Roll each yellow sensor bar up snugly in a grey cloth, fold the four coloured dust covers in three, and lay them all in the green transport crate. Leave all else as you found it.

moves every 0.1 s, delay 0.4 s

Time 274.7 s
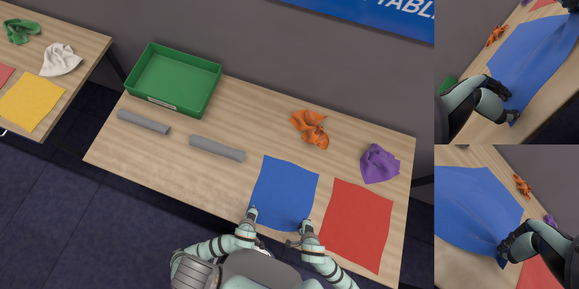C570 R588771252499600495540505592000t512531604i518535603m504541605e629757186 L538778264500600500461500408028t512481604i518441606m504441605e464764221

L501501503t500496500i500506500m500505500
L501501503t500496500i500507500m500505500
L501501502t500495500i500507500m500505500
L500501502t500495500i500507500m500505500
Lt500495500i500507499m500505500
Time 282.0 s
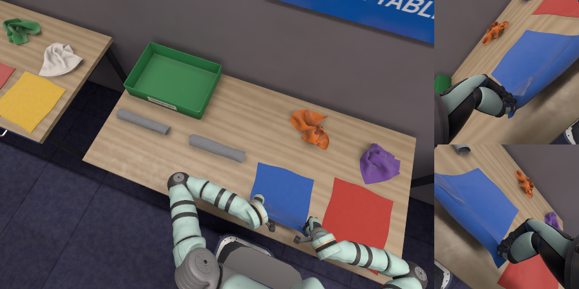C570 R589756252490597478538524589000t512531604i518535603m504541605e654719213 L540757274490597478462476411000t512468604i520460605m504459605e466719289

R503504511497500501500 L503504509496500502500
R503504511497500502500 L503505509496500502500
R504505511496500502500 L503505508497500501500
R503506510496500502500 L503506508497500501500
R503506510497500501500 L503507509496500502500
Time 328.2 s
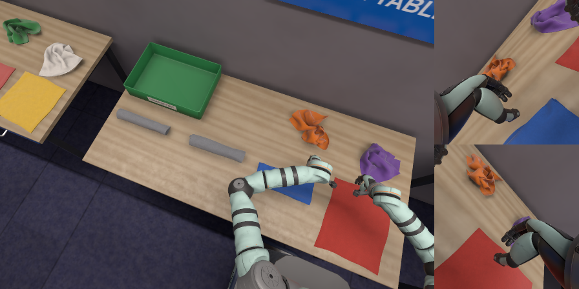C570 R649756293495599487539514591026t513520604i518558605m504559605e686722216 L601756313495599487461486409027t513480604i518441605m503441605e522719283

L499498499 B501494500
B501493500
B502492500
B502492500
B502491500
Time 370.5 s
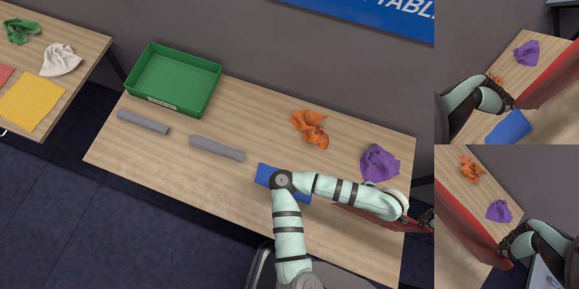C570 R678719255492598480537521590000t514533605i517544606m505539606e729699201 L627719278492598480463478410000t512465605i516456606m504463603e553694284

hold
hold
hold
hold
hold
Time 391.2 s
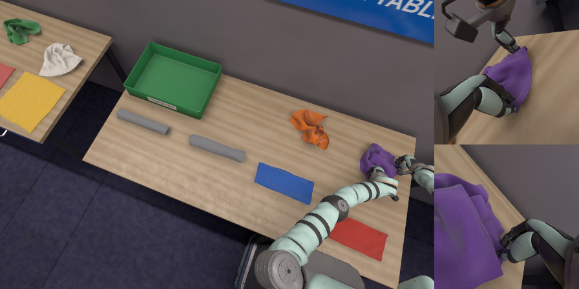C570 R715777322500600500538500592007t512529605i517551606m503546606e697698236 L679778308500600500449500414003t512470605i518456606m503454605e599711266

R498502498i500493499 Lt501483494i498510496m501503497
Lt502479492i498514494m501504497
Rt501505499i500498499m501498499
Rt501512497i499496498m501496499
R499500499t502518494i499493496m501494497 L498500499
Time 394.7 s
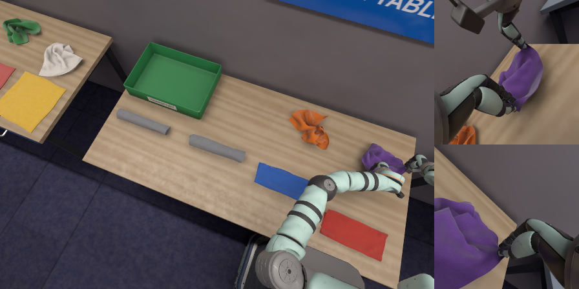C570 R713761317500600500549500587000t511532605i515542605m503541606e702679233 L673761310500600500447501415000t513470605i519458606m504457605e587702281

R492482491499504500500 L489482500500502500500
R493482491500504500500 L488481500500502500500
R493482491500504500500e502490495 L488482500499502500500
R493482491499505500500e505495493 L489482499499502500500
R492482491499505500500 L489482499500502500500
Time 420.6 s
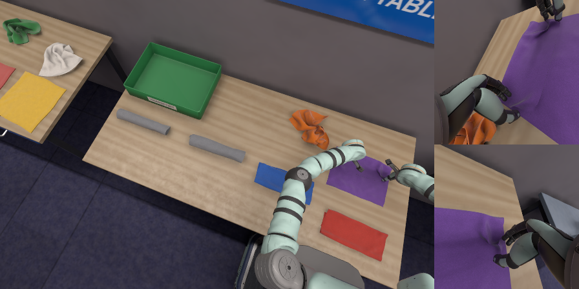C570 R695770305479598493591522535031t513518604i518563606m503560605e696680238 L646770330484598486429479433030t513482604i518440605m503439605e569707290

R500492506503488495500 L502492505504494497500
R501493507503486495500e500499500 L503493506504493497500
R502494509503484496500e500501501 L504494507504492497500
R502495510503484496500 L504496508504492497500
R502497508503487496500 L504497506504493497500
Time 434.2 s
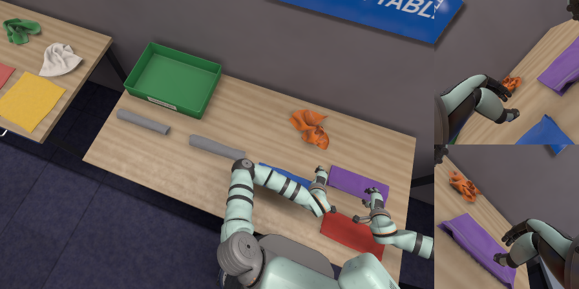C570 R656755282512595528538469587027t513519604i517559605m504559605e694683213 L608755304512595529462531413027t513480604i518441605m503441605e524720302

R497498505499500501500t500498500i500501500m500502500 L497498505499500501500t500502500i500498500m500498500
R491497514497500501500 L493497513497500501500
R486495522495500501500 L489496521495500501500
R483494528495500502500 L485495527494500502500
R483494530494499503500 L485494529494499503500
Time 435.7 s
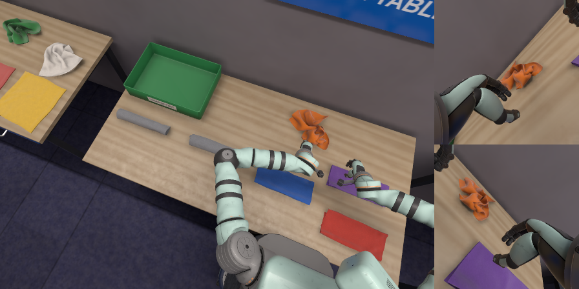C570 R639752313503600507538492592030t513518604i517560605m504561605e676678241 L593752333503600507461508408030t513482604i518439605m503439605e507705307

hold
hold
hold
R500499499 L500499498
R501499499 L500499497
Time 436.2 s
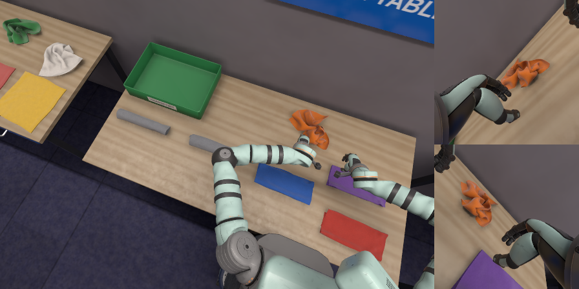C570 R637751316502600505538495592030t513518604i517560605m504561605e675678242 L592751337502600505462505408030t513482604i518439605m503439605e506704307

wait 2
L500498499
hold
R499498499 L500497499
R499497499e500501502 Le501499502
Re501503502 Le501502504
R500498499e503505501 Le501506505
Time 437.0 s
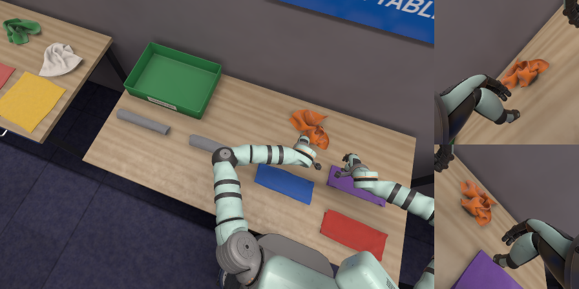C570 R638752316502600505538495592030t513518604i517560605m504561605e675678242 L592752336502600505462505408030t513482604i518439605m503439605e507704307

Re504506501 Le500507506
R500497499e504507501 L499497499e501509507
Re505508502 Le501510508
Re505509502 Le501510509
Re505510502 Le502511509
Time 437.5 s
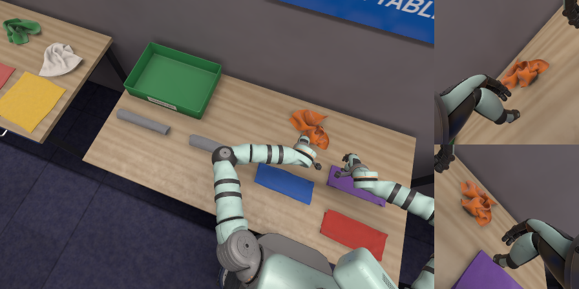C570 R638752316502600505538495592030t513518604i517560605m504561605e676680242 L592752336502600505462505408030t513482604i518439605m503439605e506706309

Re505510502 L500497499e502511509
Re504510502 Le503510509
R500498499e504510502 Le503510508
R500499499e503509502 L500498499e503508506
Re502508502 L500499499e502507505
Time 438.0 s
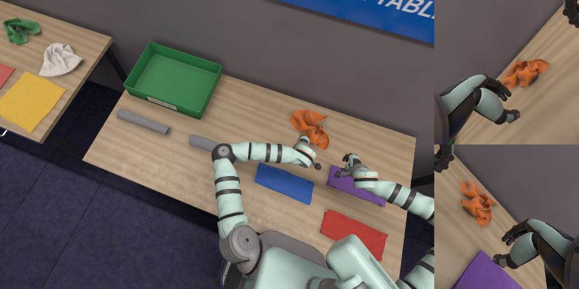C570 R638751316502600505538494592030t513518604i517560605m504561605e680684243 L592751336502600505462506408030t513482604i518439605m503439605e506712314

R499499499 Le502506504
L499500499
L500499499
hold
hold
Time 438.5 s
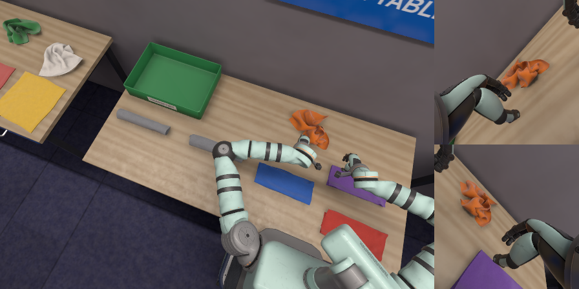C570 R638752316502600505538494592030t513518604i517560605m504561605e681688243 L592751336502600505462506408030t513482604i518439605m503439605e507716317

hold
hold
B501504500
B502516501
B504530501
L493500502 B506543501
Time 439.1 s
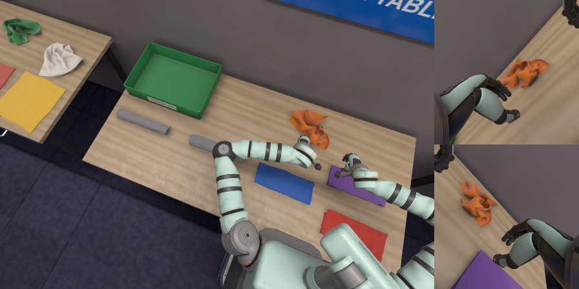C570 R638751316502600505538495592030t513518604i517560605m504561605e681688243 L592751336502600505462506408030t513482604i518439605m503439605e507716318

B506550502
B506551502
B506546501
B505536501
B503521501
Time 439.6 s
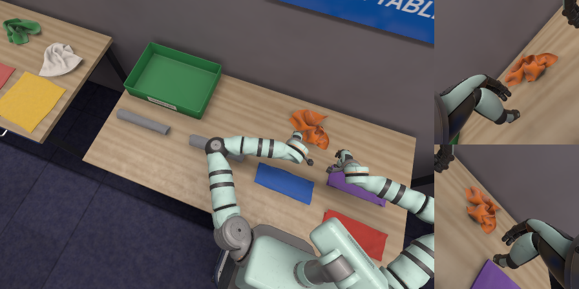C570 R624752324502600505538495592030t513518604i517560605m504561605e665688253 L579751344502600505462506408030t513482604i518439605m503439605e490716326

hold
hold
hold
hold
hold
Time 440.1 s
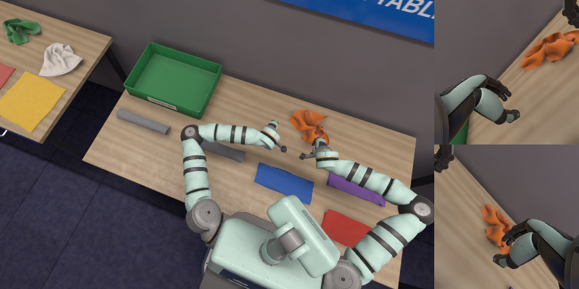C570 R606752335502600505538495592030t513518604i517560605m504561605e652689261 L560752354503600505462505407030t513482604i518439605m503439605e477716334

hold
hold
hold
hold
hold
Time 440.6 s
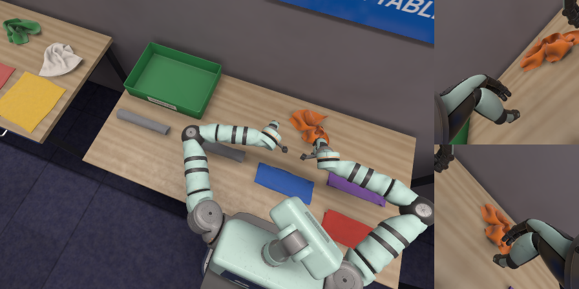C570 R607752334502600505538495593030t513518604i517560605m504561605e652688261 L561752354502600505462505407030t513482604i518439605m503439605e477716334

L504501504500504500500
L509503510499509501500
L515506516498513501500
L519509520498515501500
L521510521498516501500
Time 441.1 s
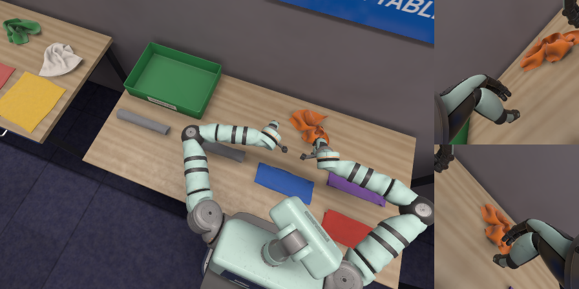C570 R608752334502600505538495592030t513518604i517560605m504561605e652688261 L562752353502600505462505407030t513482604i518439605m503439605e477716334

L521511520499516501500
L521512518499514501500
L521513518499513501500
L522513517499513501500
L522514516499512501500
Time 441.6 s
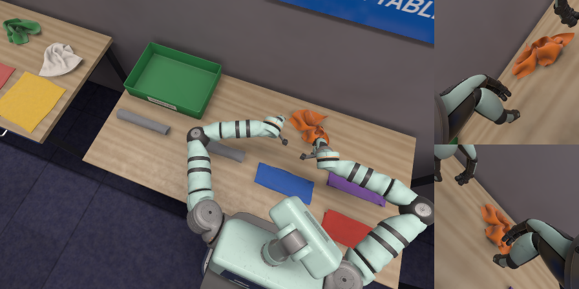C570 R608752334502600505538495592030t513518604i517560605m504561605e652688261 L571756363500600501441501419030t513482604i518439605m503439605e482721335

L523515515499510501500
L523516515499510502500
L521518513500508501500
L518519509500505500500
L511518505
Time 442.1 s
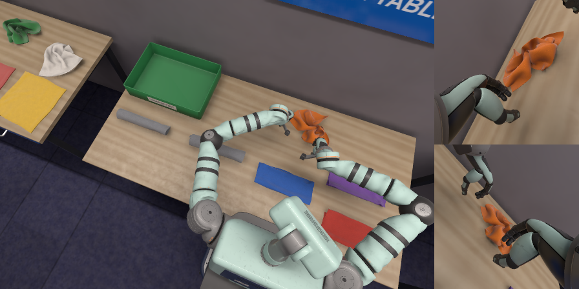C570 R608752334502600505538495592030t513518604i517560605m504561605e652688261 L584765374496600497422495438030t513482604i518439605m503439605e500727333

L505514502501500500500
L502507500
hold
hold
hold
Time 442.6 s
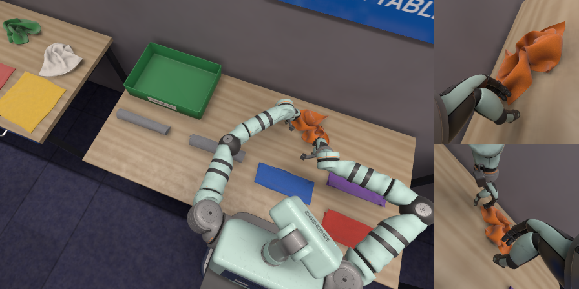C570 R608752334502600505538495592030t513518604i517560605m504561605e652688261 L593776380494600496416493447030t513482604i518439605m503439605e514730329

hold
hold
L498498498
hold
hold
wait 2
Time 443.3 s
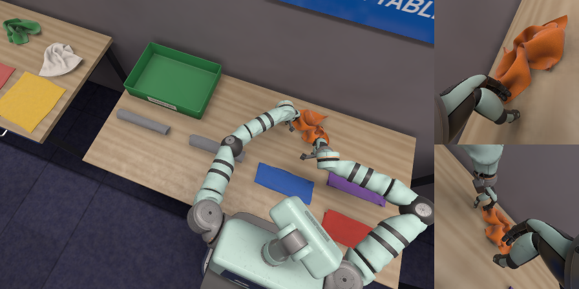C570 R608752334502600505538495592030t513518604i517560605m504561605e652688261 L594777380494600496416493447030t513482604i518439605m503439605e514730329

L499500499
L499501498
L498502498
L496502497
L491502494
L485501490
L480501486
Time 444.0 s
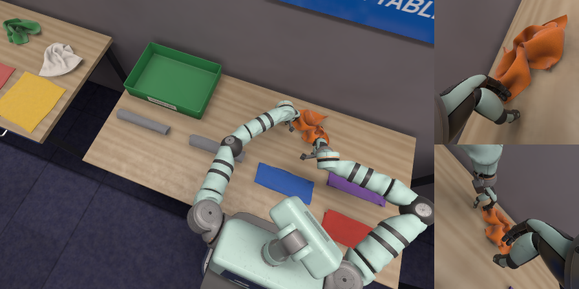C570 R608752334502600505538495592030t513518604i517560605m504561605e652688261 L594777380494600496416493446030t513482604i518439605m503440605e514730329

L477500484i500501500
L476500484i501502501m500500501
L477500483
L477500483
L476500484
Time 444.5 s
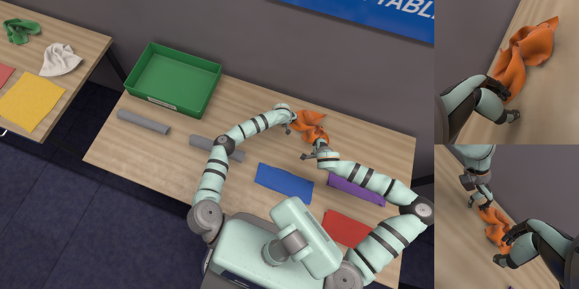C570 R608752334502600505538495592030t513518604i517560605m504561605e652689261 L589777376495600497416494446031t513482604i517438605m503439605e505733331

L476500484
L477500484i499501499
L477500483
L477499483499501501500m500500499
L477499484
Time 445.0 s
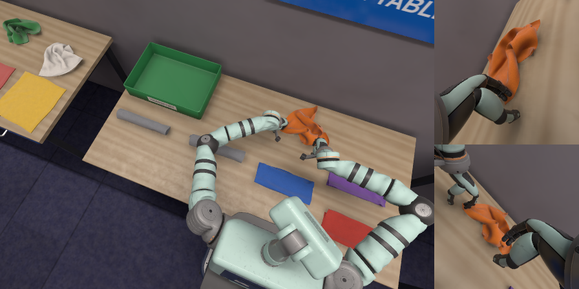C570 R608752334502600505538495592030t513518604i517560605m504561605e652689261 L575777367495600497416494446030t513482604i518439606m503439606e486735332

L478499484i500499500
L478500484
L478501484
L478501483
L480501485
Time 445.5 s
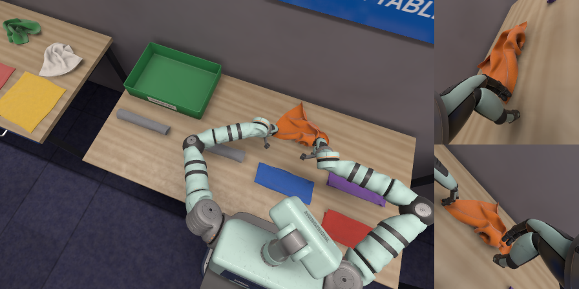C570 R607752334502600505538495592030t513518604i517560605m504561605e652689261 L564777360495600497416494447030t513482604i517440605m503440605e474734331

L484501489
L490501493
Li500502500
hold
L499501499i501503500
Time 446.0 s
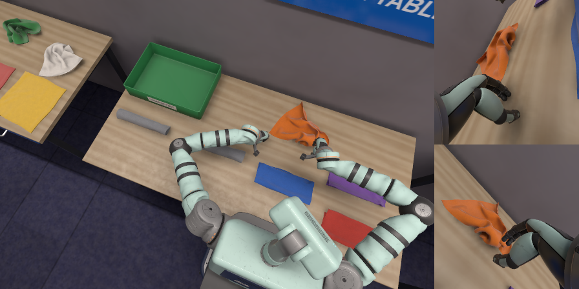C570 R607752334502600505538495592030t513518604i517560605m504561605e652689261 L552777352495600497415494447031t513482604i518438605m503439605e462733327

hold
R500498499 L500499500500498500500i500504500
R502498498 L503496501500495499500
R504498498 L508492504501492498500
R506499497500501500500 L511488506502488498500i500499500
R507499497 L512488506503486498500i500498500
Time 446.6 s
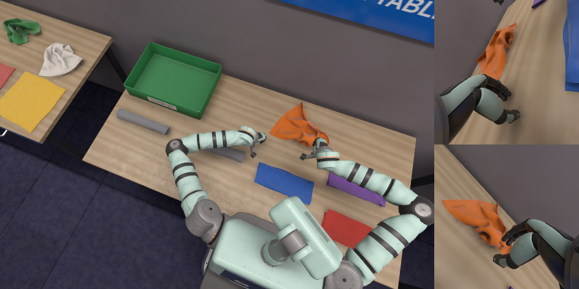C570 R608752334502600505538495592030t513518604i517560605m504561605e652689261 L550777351495600497416494447031t513482604i518439605m503439605e459733327

R507499498 L512490506502485498500
R507498498 L511492506502485499500
R508498498500499500500 L509493505502485499500
R508498499 L509494504502485499500
R508498499500499500500 L509495504501485500500
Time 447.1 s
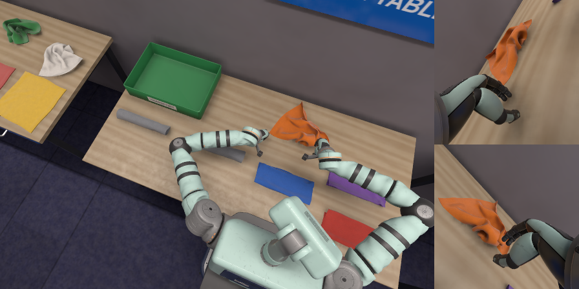C570 R610752333502600505538495592030t513518604i517560605m504561605e653689260 L554774353498600498426498433030t513482604i518441605m503439605e463732328

R508498498500498500500 L508495504501485500500
R509498498500498500500 L508495504502485500500
R509498498500498499500 L508495504502485500500
R509497499500497499500 L507495503501485500500
R508497499500497500500 L506496503501485500500
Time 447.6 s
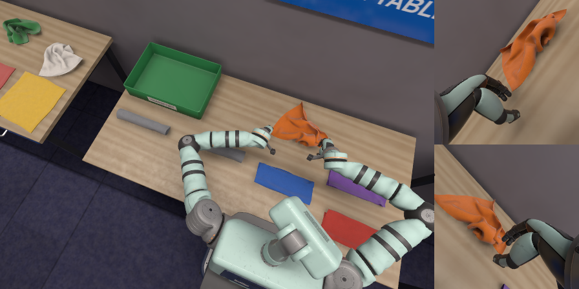C570 R615751333502600505537495593030t513518604i517560605m504561605e656690256 L560771357500600501451500413030t513482604i518440605m503439605e474732332

R508498498500497500500 L507496503501485500500
R508498498500497500500 L507496503501485500500
R508497499500497500500 L506496504501485500500
R508497499500497500500 L506497503501485500500
R508497499501497500500 L506497503501485499500
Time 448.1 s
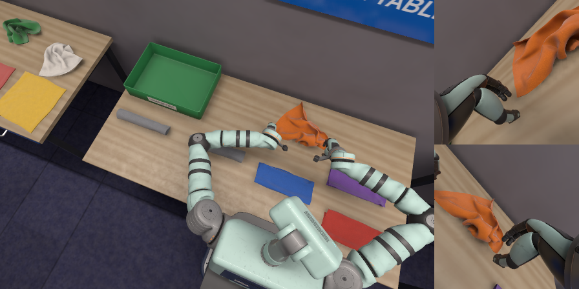C570 R620751333502600505532495595030t513518604i517560605m504561605e659690252 L564769360500600503479502402030t513482604i518440605m503439605e485731333

R507497499501497500500 L506497503501485499500
R506498498500497500500 L507497503501485500500
R506499498500497500500 L507498504501485500500
R506499499500498500500 L506498504501485500500
R506498499500498500500 L506499504500485500500
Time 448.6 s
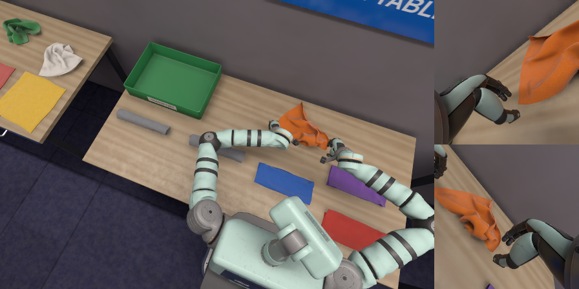C570 R625750332502600506526494596030t513518604i517560605m504561605e662691248 L568768362500600504508504400030t513482604i518440605m503439605e496729333

R505498499500498500500 L507500504500483499500
R504498500500498500500 L508503504501482499500
R505498500500498500500 L508508505501482500500
R504498500500498500500 L507511504500485500500
L504514502500490500500
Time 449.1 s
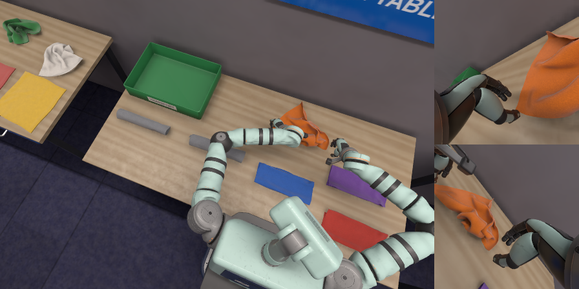C570 R629750332501600505521495598030t513518604i517560605m504561605e663692245 L572768365498600503537504407030t513482604i518440605m503439605e508726332

R500498499 L501514501501495500500
L499514500
L499510499
L499504498
hold
